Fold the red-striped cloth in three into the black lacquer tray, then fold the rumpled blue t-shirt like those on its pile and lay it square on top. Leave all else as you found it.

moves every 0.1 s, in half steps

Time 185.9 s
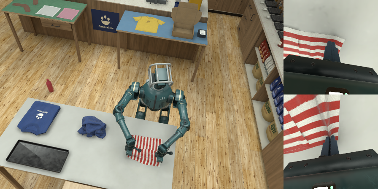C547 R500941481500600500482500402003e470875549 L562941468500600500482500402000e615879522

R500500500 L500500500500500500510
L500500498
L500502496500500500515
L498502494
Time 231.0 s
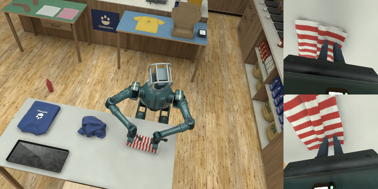C547 R503937511501600504467504406016e453865562 L554938497501600504482504402016e623873523

R500512500 L500512498
R498516500 L500516498
R498518498 L500520498
R500520498 L500520498
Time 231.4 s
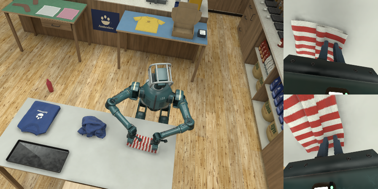C547 R503941510502600504467504406016e453867562 L554942497501600504482504402016e623875523

R500520500 L500518498
R498518500 L500518500
R498512500 L500514500
R500508498 L500508498
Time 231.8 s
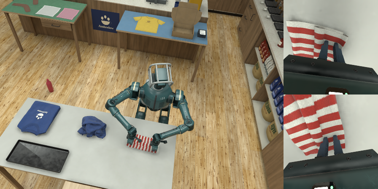C547 R503944510501600504467504406016e453869561 L554945497501600504482504402016e622877522

hold
R500504500 L498504500
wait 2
R500504502500500500505 L500504502500500500504
R502504504500500500509 L500504504500500500509
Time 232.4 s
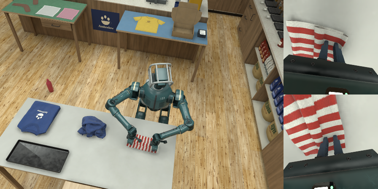C547 R503944511501600503467504406017e453869561 L554945497501600504482504402018e622877522

R502504504 L502504504
R502504504500500500504 L502504504500500500504
hold
R502504504502500500505 L502504504500500500504
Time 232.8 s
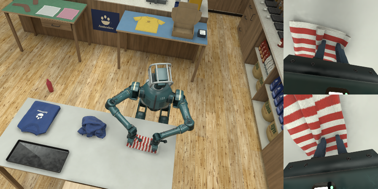C547 R503944511501600503466503406029e453869562 L554945498501600503481503402029e623877523

R502504506 L502504506
R502504506500500500504 L502504504502500500504
R502504506 L502504506
R502504506500500500504 L502504506500500500505e500496500
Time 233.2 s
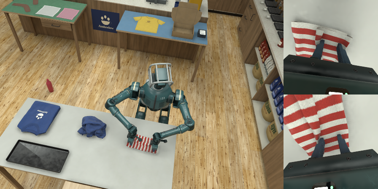C547 R504944512501600502466503406038e452868562 L554945499500600503481503402037e624877523

R502504506 L502504506e500494500
R502504504502500500504 L502504504502500500504
R502504506 L502504506502500500500
R502504506500500500504 L502504506500500500504
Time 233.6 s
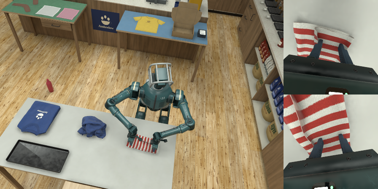C547 R504944513501600502466502406046e452868562 L554945500500600503481503402046e624876523

R502504506 L502504506
R502504506 L502504504
L500504504
hold
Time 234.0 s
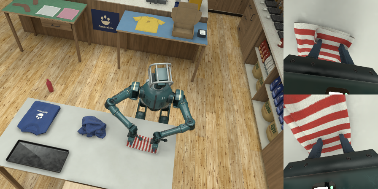C547 R504944514501600501466502406050e451868563 L554945500500600502481502402050e625876523

hold
L502504504502500500506
L501504508502500500511
L501504508
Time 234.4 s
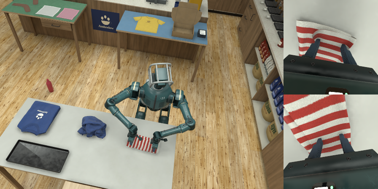C547 R504944514501600501466502406050e451868563 L554945502500600503481503402061e625876523

L502504506500500500505
L502504506
L502504506500500498506
L501504508
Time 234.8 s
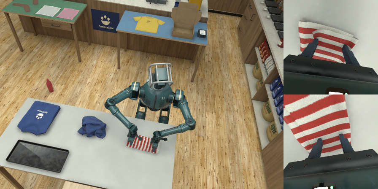C547 R504944514501600501466502406050e451868563 L555945503501600502481502402072e625876523

L502504506500500500505
L502504506
L502504506502500500505
L501504508
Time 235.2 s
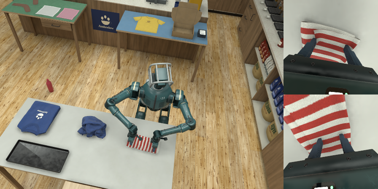C547 R504944514501600501466502406050e451868563 L555945504500600502481502402081e626875523

L501504508502500500506
L501504508
L502504506500500500505
L501504508
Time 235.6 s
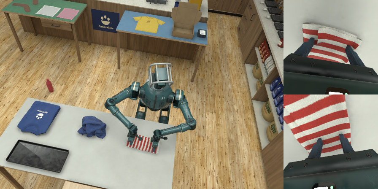C547 R504944514501600501466502406050e451868563 L555945505500600501481501402092e627875523

L502504506
hold
hold
hold
R500498502 L502498502
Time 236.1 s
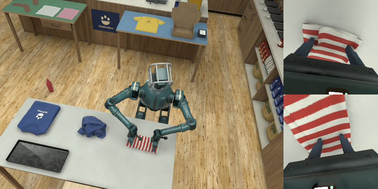C547 R504944514501600502466502406050e451868563 L555945506500600501481501402092e627875523

R500492502 L502492502
R500484500 L500482502
R500476500 L498474502
R500472500 L500472500
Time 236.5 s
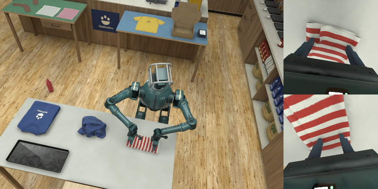C547 R504941514501600502466502406050e451866563 L555942506500600502481502402092e627874524

R500472500 L502474500
R500478500 L500480500e502482504
R500486500e504488502 L500486500e498486502
R500492498 L500492500
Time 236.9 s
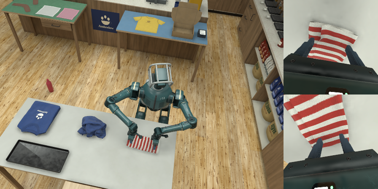C547 R504936514501600502466502406050e451864564 L555937506500600502481502402092e628871524

R500496498498502500500 L500498498498502498497
R500502500498506498500 L500500498496506498500
R500502500496510498500 L500500498496510498495
R500500500494512498500 L502500496494512496500
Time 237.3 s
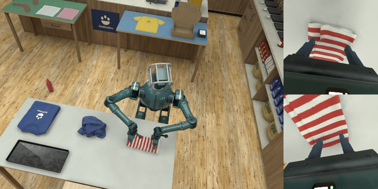C547 R504936514502600500461501408050e451863565 L556937506502600499476500403087e627870524

R500500498492514495503 L502500496492516495500
R500500496490518495500 L500500496490518493500
R498500496488520495500 L500500494490520493497
R498498498488522495500 L500500494488522493500
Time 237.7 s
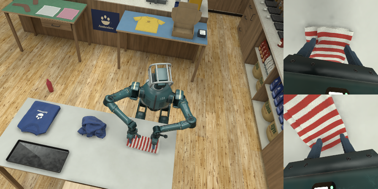C547 R504936513505600493451496413053e448863567 L556937505506600493464495407084e626869524

R500498496486524495500 L503500492488524493500
R500498496486526495500 L503500492489526491500
R498500496487526493500 L501500492487526491496
R496500496485528493500 L501500492485528491500
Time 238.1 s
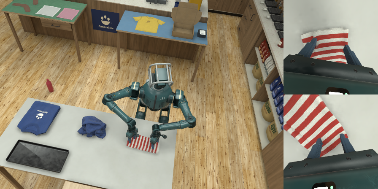C547 R504935513507598482435490425053e445863570 L556937503509598482447490416080e624868524

R498500496485530493503 L501498490485530491500e494482504
R498498496485530493500 L501498490485530491500
R496498496483530493500 L501500490485530491497
R496498496483532493500e493494512 L501500490485532491500
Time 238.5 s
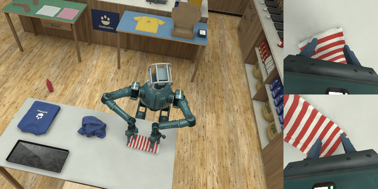C547 R503935512506594466417486446056e443863573 L556936500510594467426485434077e623865525

R496498496483532493500 L501498490485532489500
R496498496483532493500 L501498490483532489500
R496498496483532493500 L499498492483532491496
R496498496483532493500 L499498492485532491500
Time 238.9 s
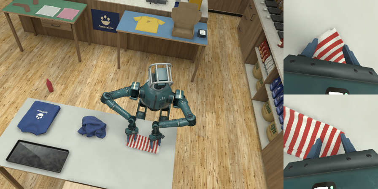C547 R502935511502589455407485466056e442863575 L556936499508589455413485454073e624863525

R496498496483532491500 L499498490485530489500
R496498498485530491500 L499498490485530489500
R494498498485530493500e504502494 L499498492485530491496
R496498498485530493500 L499498492487528491500
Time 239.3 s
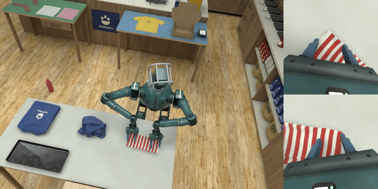C547 R501934510495583444401488491056e442864574 L556936497503583444403488477069e625862526

R496498498487528493503 L498498494487528491500
R494500498486526495500 L496498494487526493500e506488504
R496498498486524495500 L498498494487524493497
R496498498488522495500 L498498494488522493500
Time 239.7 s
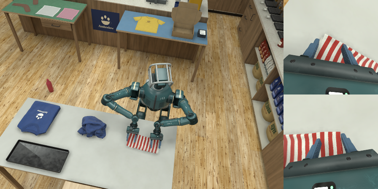C547 R501934509487577437401493512059e443866572 L555935495496577436400493498066e626860527

R496500498490520495500 L498498494490520493500
R496500500490518495500 L498498496492518493500
R498498500490516495500 L498498498492516495496
R498498500492514497500 L498498498492514495500
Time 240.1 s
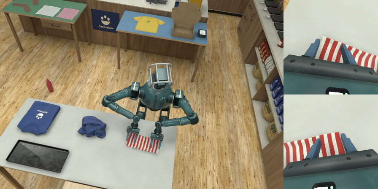C547 R500933509481573434403498526059e444868570 L555935494490573432401497512062e628860527

R498500500494512500500 L500500498494510496500
R498500500496508500500 L500500498496506498500
L498500498498504500500
hold
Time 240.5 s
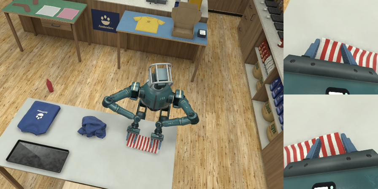C547 R499933509477571433405499532059e445869569 L555935494487571430402500518062e628859527

hold
R500502498 L500502500500502500500
R502506498500498498500 L498506500
R504510498 L496510500500504500500
R504514496500496500500e502500496 L496512500500504500500
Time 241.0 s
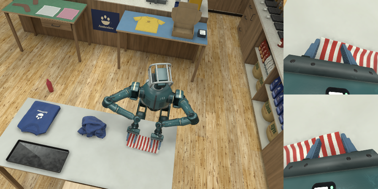C547 R500935509478571433405500531059e445870568 L554936494485571431402500521062e628860527

R506516494500494500500 L496516500500504500500
R504516496500496500500 L496518500500506500500
R502516498500496500500 L496516500
R502514498 L498514500500502500500
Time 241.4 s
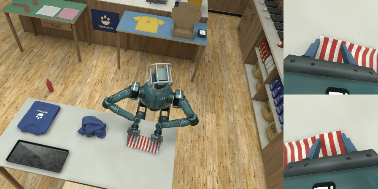C547 R501938508481571432404500528059e446871567 L554939494483571431403500523062e628862526

R502514498 L498514500
R502514498 L498512498
R500514500 L500512500
R500512502 L500512500
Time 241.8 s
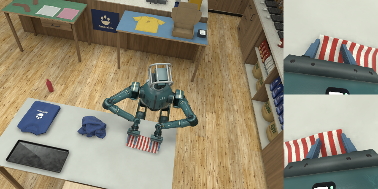C547 R501941508481571432404500527059e446873567 L553942494483571431403500524062e627864526

R500512500 L500512500
R500512500 L500512500
R500508500 L500510500500500500497
R500510500 L500510500502500500508
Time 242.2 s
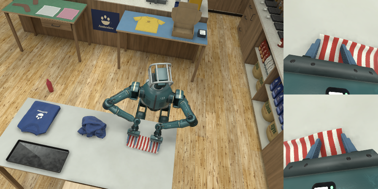C547 R501942508480570432404500527059e446874566 L553943494483570430403500524059e627865525

L500510500
hold
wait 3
R502510500502500498497 L498510500502500500496
R504510498502500498492 L496510502502500500490
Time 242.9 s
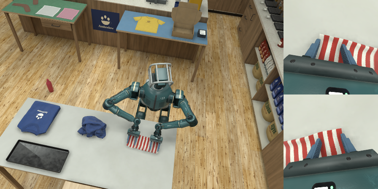C547 R501942508480570431404500528057e446874566 L553943494484570430403501523060e626866525

R506510498 L496510502
R504510498502500498495 L496510502504500500495
R506510498 L494510502
R506510498502500498495 L494510502504502502495
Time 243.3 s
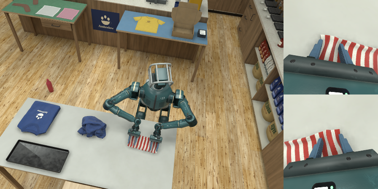C547 R502942507480570431404500528043e447874565 L552943494484570430403501523043e625866525

R506510498 L494510504
R504510500504500498495 L494510504502500500495
R506510498 L492510503
R506510498502498498496 L494510504504500500495
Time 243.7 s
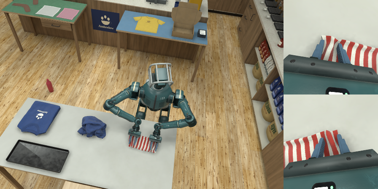C547 R503942507480570432404500528037e448874564 L551943494484570430403501524038e624866525

R506510498 L494510502
R506510500502500498495 L494510502504500500495
R508510501e509496493 L494510504
R506510498502500498495 L494510504502502502495
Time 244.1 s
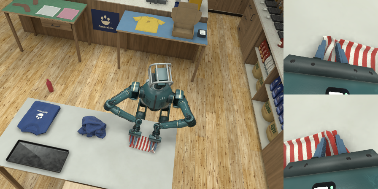C547 R504942507480570431404500527029e449874563 L550943494484570430403501523029e623866524

R506510498 L494510502
R506510500504500498495 L494510502504500500495
R506510500 L494510502
R506510498502498498495 L494510504504500500495
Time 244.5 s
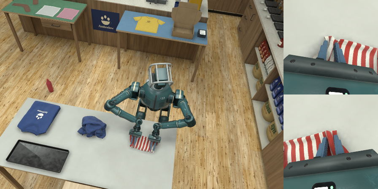C547 R505942507480570431404500528017e450874563 L549943495483570431403500524016e622866524

R508510499 L494510504
R508510499502500498494 L494510504502500500495
L494510502
R504510500502500498493 L496512502502502500495
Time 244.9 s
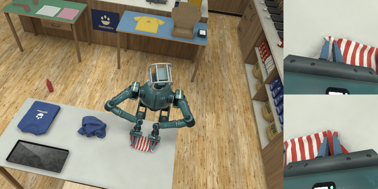C547 R507942506480570431404500528013e451874562 L548943495483570430403500523011e621866524

R504510500 L496510502504502500500
R504510498504498498494 L498510502504500500495
R504510498504498498494 L496510502504500500495
R504510498502500500494
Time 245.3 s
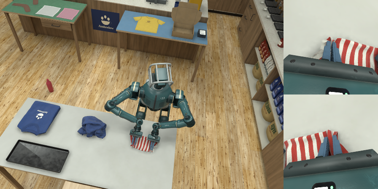C547 R507942506481570431404500527013e451874562 L547943495483570431403500524004e621866524

L498510502
hold
R502510500
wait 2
R502508500
R502506500 L498508502
R502504500 L498504502
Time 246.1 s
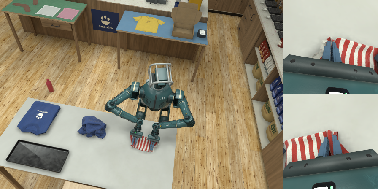C547 R507942506480570431404500527013e452874561 L547943495483570431403500524004e621866524

R502500500 L498502502
R500496500 L500498502
R500494500 L500494502
R500490500 L500490500500500500500
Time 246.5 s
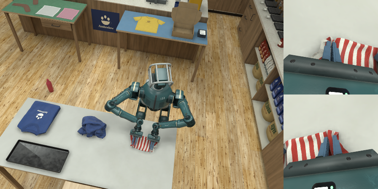C547 R508942506481571432404500527013e451873561 L547943495483571432403500524004e621866524

R500486500 L500486500
R500484502 L500484502
R500484502 L500482504
R500482502 L502480506
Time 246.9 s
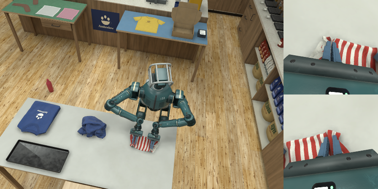C547 R507938506481571432404500527013e451872562 L547939496483571431403500524004e622863525

R502480502 L502478506
R502478504 L502478506
R500478504e498482506 L502476506
R500478502e498482506 L501476508
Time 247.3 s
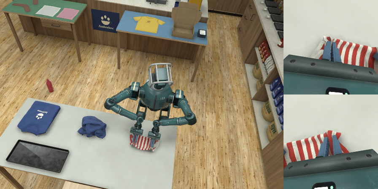C547 R508933507481571432404500527013e450869563 L547934497483571431403500524004e623860526

R502478504e498484506 L501476508
R502478504 L501478508
R502480504 L501478508
R500482502 L500478506
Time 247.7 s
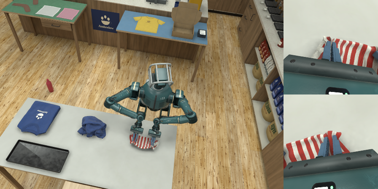C547 R508929508481571432404500527013e450866565 L548929499483571431403500524004e624857527

R500482502 L502482504e501482508
R500486502500500498500 L502486504
R502488502 L500488504
R500492500 L500492504
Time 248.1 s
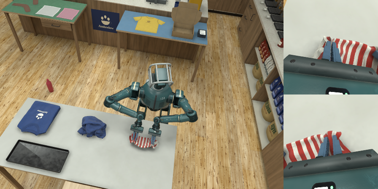C547 R508925508481571432404501527013e449864566 L548925500483571431403500524004e624854529

R500494500 L500494502
hold
L500498500
hold
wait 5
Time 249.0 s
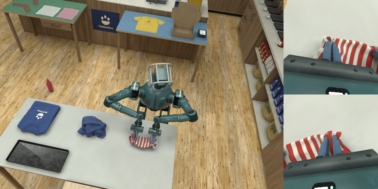C547 R508925508481571432404501527013e449864566 L548925500483571431403500524004e625853529

R502494504 L502494504
R501486510 L503486508
R503472518502498500500 L505474514
R504462522 L505464518502498500500
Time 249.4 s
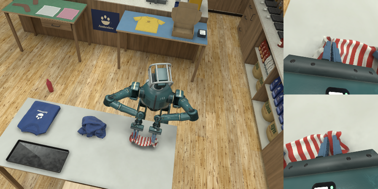C547 R508922511482571432404500527013e449862567 L548922502483571431403500524004e626852530

R506452527502498500500e497468518 L506454525
R506448529502496500500e496466522 L506448527502498500500
R504446528e494468524 L508444525
R504444524502496500500e494472524 L506444523502498498500
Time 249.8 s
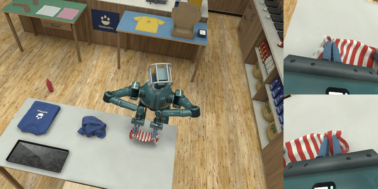C547 R509911517483572433403500524013e447856572 L550911507484572432403500522004e629845534

R505446518e496474522 L505446518
R503448514502498500500e496476520 L503448514502498500500
R501450508502498500500e497480518 L503450510
R502450502e499480516 L504450506
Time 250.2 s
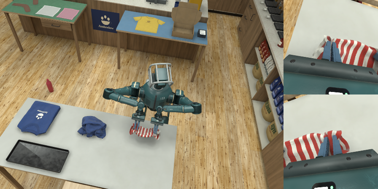C547 R510898520484573433403499522013e447851576 L551898511485573433402500521004e631840538

R502450500500498500500e499482516 L504450506502498500500
R502448500500496500500e499482518 L502448506
R500446502 L502446504
R500446502502498498500 L502446504502500498500
